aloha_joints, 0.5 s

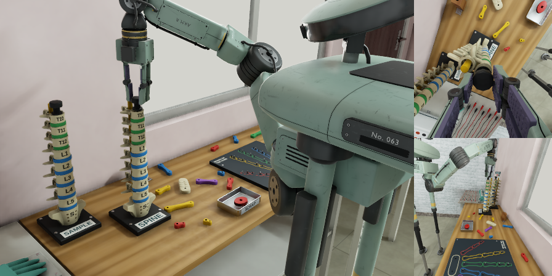R joints 34 124 -69 79 -58 113 117, 684 121 394, 1 0 -100, -86 -51 0, 30. Torso joints 610. Base. Camera -213 674 720, 68 -62 -39, -66 -75 3
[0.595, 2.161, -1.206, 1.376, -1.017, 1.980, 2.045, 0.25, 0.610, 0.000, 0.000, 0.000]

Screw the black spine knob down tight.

[0.596, 2.167, -1.213, 1.377, -1.009, 1.979, 2.972, 0.16, 0.611, 0.000, 0.000, 0.000]
